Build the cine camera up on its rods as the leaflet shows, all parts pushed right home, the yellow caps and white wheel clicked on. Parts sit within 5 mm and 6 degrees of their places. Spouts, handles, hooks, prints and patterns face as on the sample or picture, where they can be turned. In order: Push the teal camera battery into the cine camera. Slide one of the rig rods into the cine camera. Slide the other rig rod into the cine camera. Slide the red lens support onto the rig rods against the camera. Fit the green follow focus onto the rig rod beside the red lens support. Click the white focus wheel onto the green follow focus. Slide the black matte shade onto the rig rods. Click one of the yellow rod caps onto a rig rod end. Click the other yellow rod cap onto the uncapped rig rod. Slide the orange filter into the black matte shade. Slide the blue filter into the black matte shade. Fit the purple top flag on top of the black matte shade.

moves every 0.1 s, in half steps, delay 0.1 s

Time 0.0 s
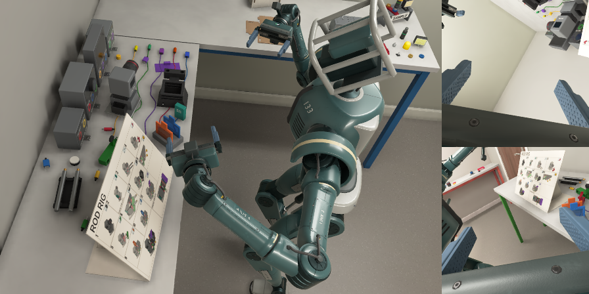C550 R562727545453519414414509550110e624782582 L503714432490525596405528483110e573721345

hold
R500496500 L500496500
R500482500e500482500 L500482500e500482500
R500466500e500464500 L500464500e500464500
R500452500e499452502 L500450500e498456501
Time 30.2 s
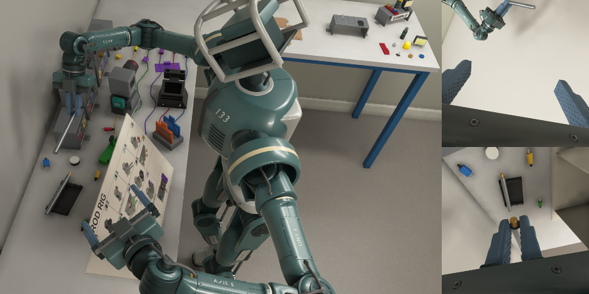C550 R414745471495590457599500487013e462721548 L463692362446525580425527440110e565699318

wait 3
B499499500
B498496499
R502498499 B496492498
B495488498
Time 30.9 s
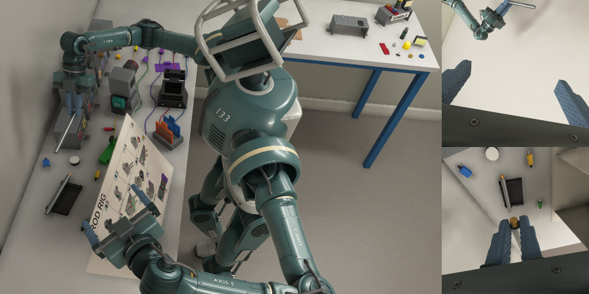C550 R414745472495590458599500487013e463721550 L463693363446525580424528441110e565699319

B493484497
B491480496
B489476495
B488473495
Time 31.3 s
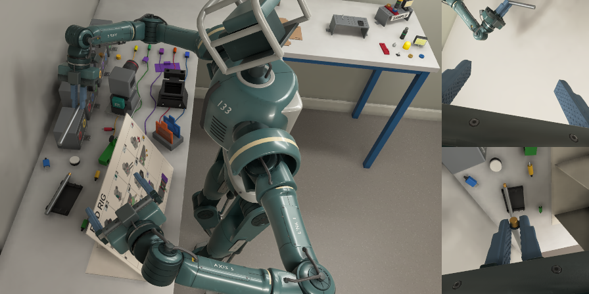C550 R416745482494590458599500486013e465721559 L464693373447525581424528441110e565699328

B487470494
B486467494
B484465494
B483463493
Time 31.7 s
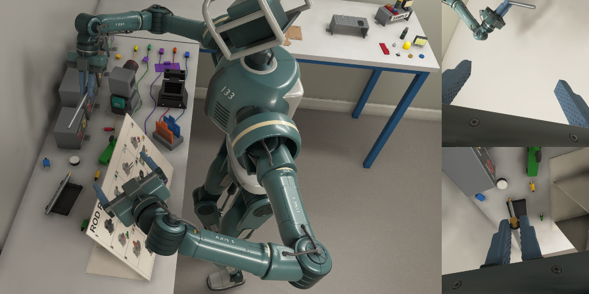C550 R419745497494590458599500484013e469721571 L465693386448525582423528443110e566699338

B483462492
B483461492
B482460493
B482460493
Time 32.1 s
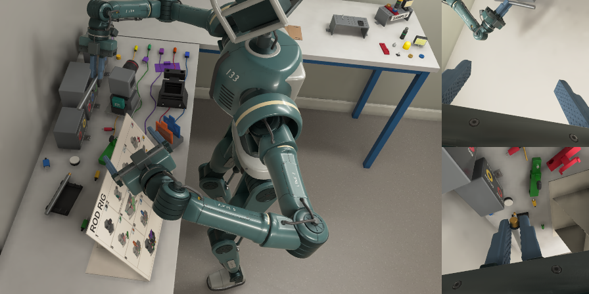C550 R424745517493590458598500482013e475721589 L467692406450525583422528444110e567699354

B482461492
B483462492
B484463493
B485464494
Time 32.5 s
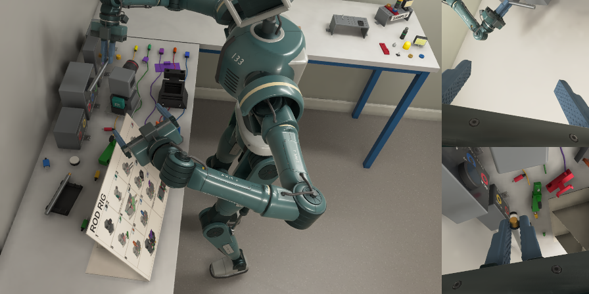C550 R429745537492590458598500480013e482721609 L470692425452525584420527446110e568699372

B485467494
B486470494
B488473494
B490476495
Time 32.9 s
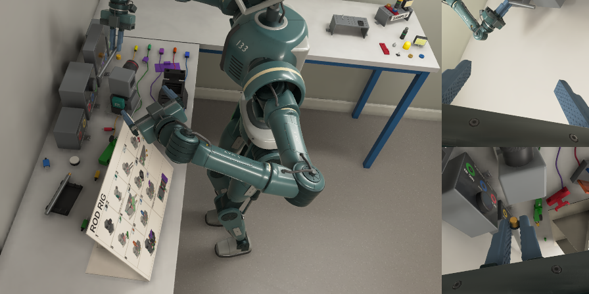C550 R434745554491590458598500478013e488721625 L473692441453525585420527447110e570699386

B491480496
B492483497
B494487498
B496491499
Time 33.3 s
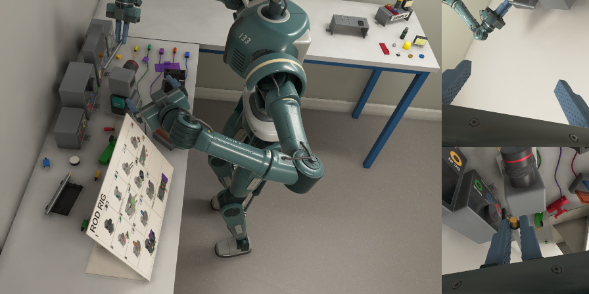C550 R436745564491590458597500477013e492721635 L474692450454525585419527448110e571699396

hold
hold
R499500498
hold
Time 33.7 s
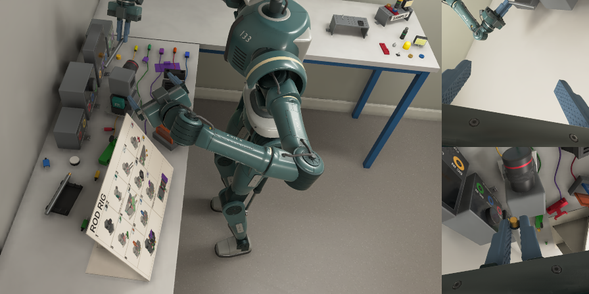C550 R437745565491590458597500477013e493721638 L474693452454525585419528448110e572699398

hold
hold
hold
R498508508 L494504509497496495496
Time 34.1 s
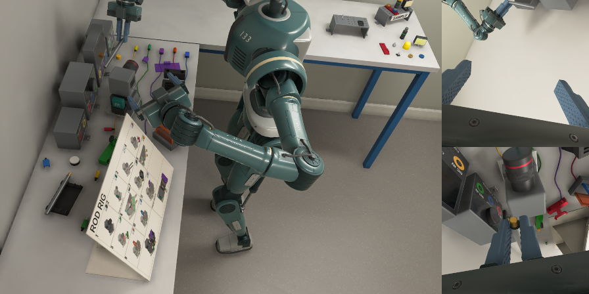C550 R437745566491590458597500477013e493721638 L474692452454525585419527448110e572699398

R497520521501502502500 L485510522494490487500
R494538542502506503500 L473518542490480478500
R494552559503508508500 L464526558489472469500
R491564570503508508500 L457530569487466463500
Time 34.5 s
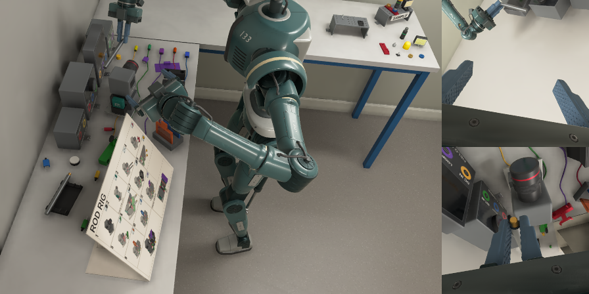C550 R436751571488591459597502475013e495722640 L470695458450535579428533439106e568701398

R490568576504506507500 L452530572489464457500
R488574580505504504500 L447532576491460453500
R487582583504502499500 L446536581493456449500
R491586580503496493500 L446536586496454447500
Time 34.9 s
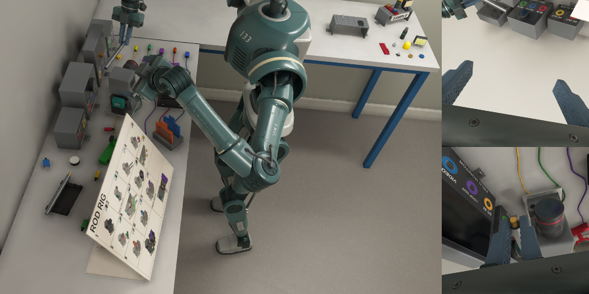C550 R434765587483591463596506471013e505725648 L460702474446558561459545421106e546707400

R496588574504492488500 L447534587499454448500
R506580556501490487500 L450536588504456447500
R516566532499492491500 L453542589505456446500
R530550506495496496500 L458554585505454446500
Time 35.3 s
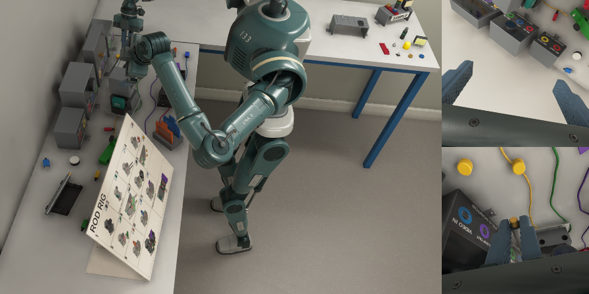C550 R434783601492592463597499477013e508728649 L450709492454577544505552415106e518704413

R542538487492498503500 L465568581505454449500
R545528477492500506500 L471584576503454450500
R541522478493500504500 L477596570500454450500
R529516483494500502500 L479604569502452448500
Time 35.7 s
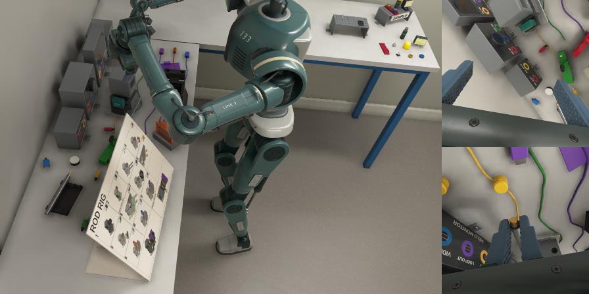C550 R443790599491591458598499478013e514729652 L443724508473590533550543425106e500703431

R519512490496500501500 L480606571505452449500
R510506493497500502500 L481606573507454450500
R505502497 L481604573513454451500
L482594567516458456500
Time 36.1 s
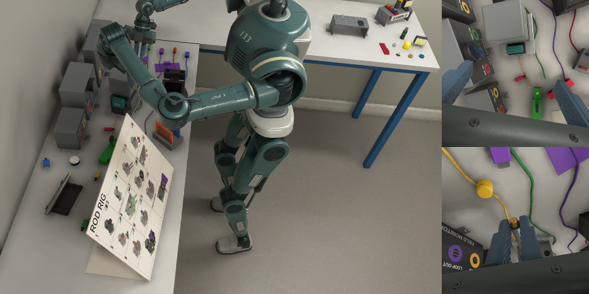C550 R446793597490589456598500478013e517729654 L438746523496595531584520449106e491709449

L482584560515462461500
L486562548513472472500
L490540533511480483500
L495520515506490491500
